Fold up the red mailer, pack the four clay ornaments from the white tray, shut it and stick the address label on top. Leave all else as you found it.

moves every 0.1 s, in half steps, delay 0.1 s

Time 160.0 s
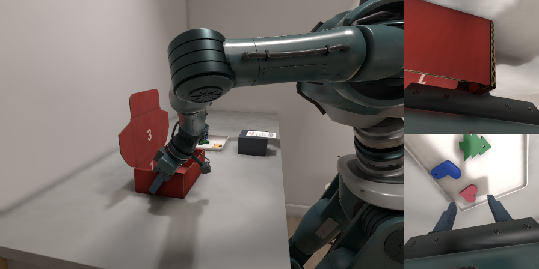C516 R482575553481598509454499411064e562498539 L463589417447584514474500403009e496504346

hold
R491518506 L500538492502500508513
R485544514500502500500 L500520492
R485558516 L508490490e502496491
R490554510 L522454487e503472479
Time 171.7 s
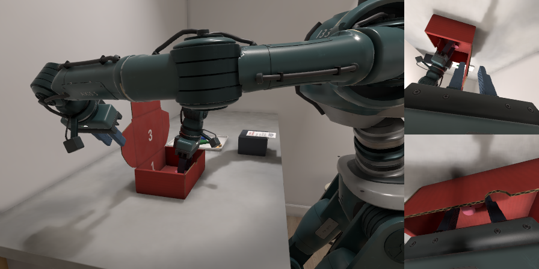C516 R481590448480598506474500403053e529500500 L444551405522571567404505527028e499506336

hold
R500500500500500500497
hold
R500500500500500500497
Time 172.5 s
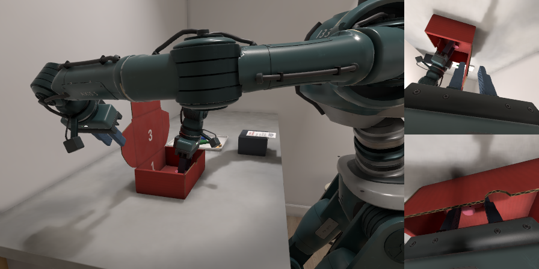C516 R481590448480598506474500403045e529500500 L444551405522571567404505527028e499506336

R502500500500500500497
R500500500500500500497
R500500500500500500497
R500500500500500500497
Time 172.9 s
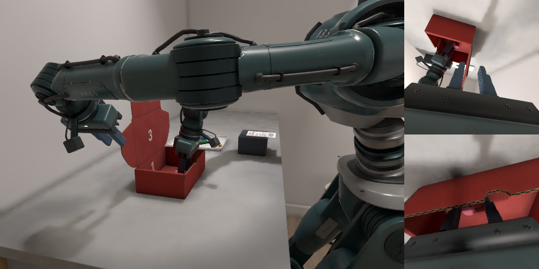C516 R481590448480598506474500403045e529500500 L444551405522571567404505527028e499506336

R500498500500500500497
R497490503500502500497
R489480505500502500497
R474484512500502502497
R461494519501502504497
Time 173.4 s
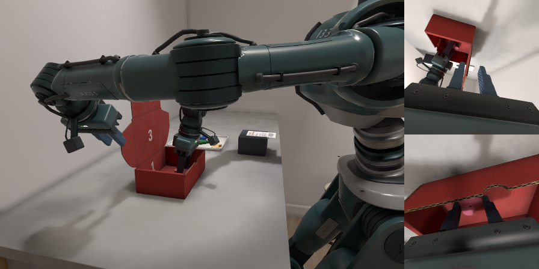C516 R480588449480598506473500404045e529500500 L444551405522571567404505527028e499506336

R459502519501502504500
R463504517501502504500
R478512511
R493516504500500500511
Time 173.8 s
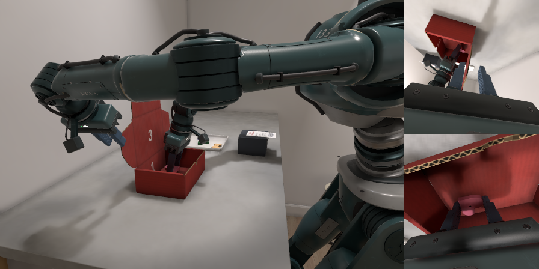C516 R472587452478597506472500404045e529501500 L444551405522571567404505527028e499506336

R498512500
hold
hold
R500492500
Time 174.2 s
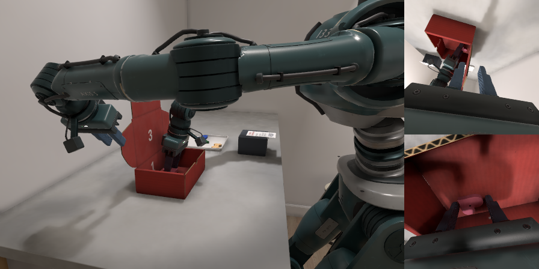C516 R470590453478597507472500404056e529503499 L444551405522571567404505527028e499506336

R500454500e502464508
R500412500e505440513
R498392500e510436518
R502400508500502500503e513444520
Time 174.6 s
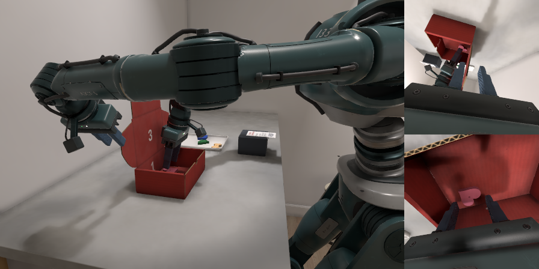C516 R470580453477597507472500404056e529496501 L444551405522571567404505527028e499505336

R519440541500518500500e523456538
R539480573500534500500
R549500589500540498500
R548502594500542498500
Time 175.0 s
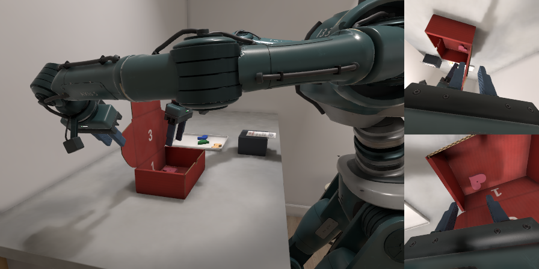C516 R475566462478597509460500408059e534487509 L444551405522571567404505527028e499505336

R547504592500542498500e547490561
R543504591500542498500e547490555
R535506593500542498500e543496548
R530508596500542500500
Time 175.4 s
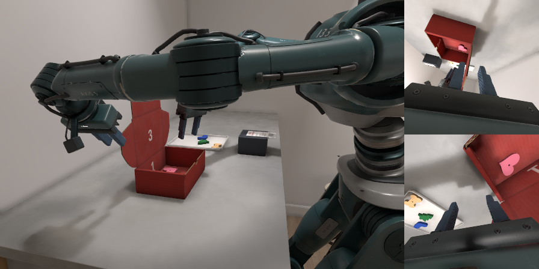C516 R485566482482597515433499426059e544485523 L444551405522571567404505527028e499506336

R522512598500542500500
R516514599500542498500
R514516599500540498500e533508527
R512514600500540498500
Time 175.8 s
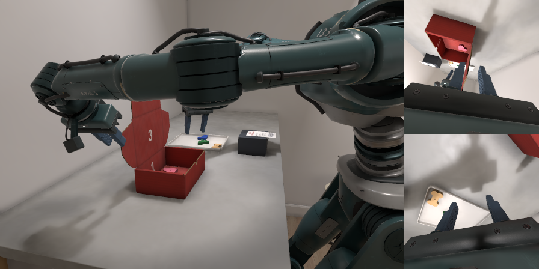C516 R490568501487597518415499448059e554486532 L444551405522571567404505527028e499505336

R512512600500542500500
R514516599502542500500
R512516600502542498500e517512513
R512514600500542498500e517510511
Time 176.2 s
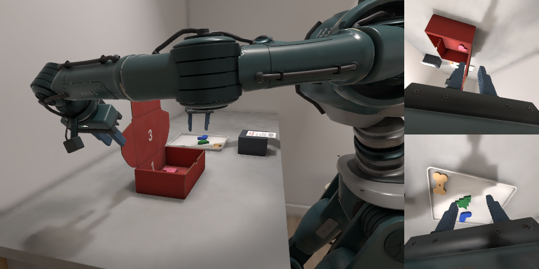C516 R493572526495598521402499481059e561489538 L444551405522571567404505527028e499505336

R512514598500540500500e514512509
R512514592500538500500
R506508556500524500500
R502502518
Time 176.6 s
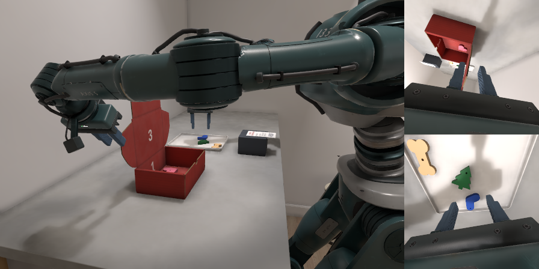C516 R495575545502598521400500509059e564492540 L444551405522571567404505527028e499505336

hold
hold
hold
hold
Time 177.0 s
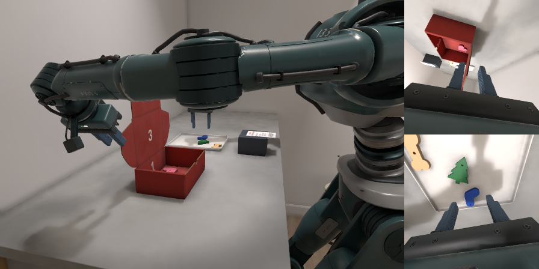C516 R496575549503598520401500515059e564493540 L444551405522571567404505527028e499505336

R502528510500496500500e500522502
R504554520500492500500e503540503
R506558519500494500500e496534501
R503544512500496500500e497524497
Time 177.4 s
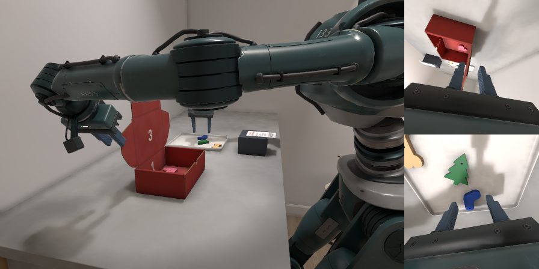C516 R497583552503598520401500512059e564497540 L444551405522571567404505527028e499506336

R501536504e493520495
R500530500e495512495
R500518500
R500506500
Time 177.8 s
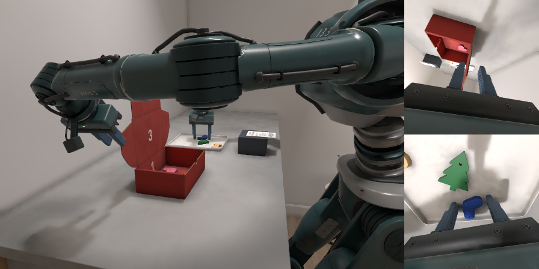C516 R497590553502598521401500511059e563501539 L444551405522571567404505527028e499505336

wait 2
R500502498
R498500498500500500497
hold
R500498498500500500497
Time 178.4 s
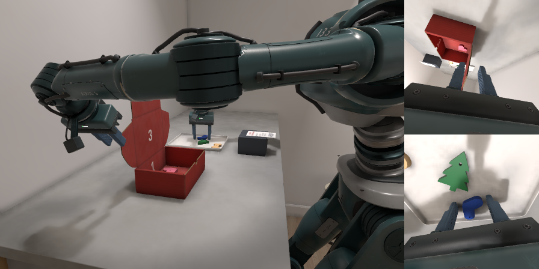C516 R497590553502598521401500511056e562501539 L444551405522571567404505527028e499505336

hold
R500500500500500500497
hold
R500500500500500500497
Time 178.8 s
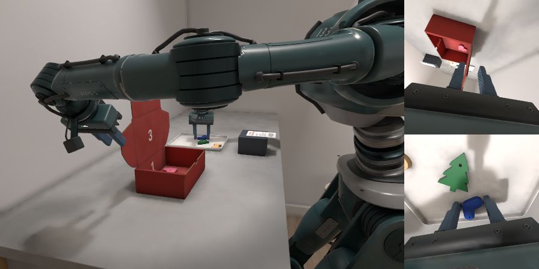C516 R497590552502598521401500511050e562501539 L444551405522571567404505527028e499505336

hold
R500498500500500500497
hold
R500500500500500500497
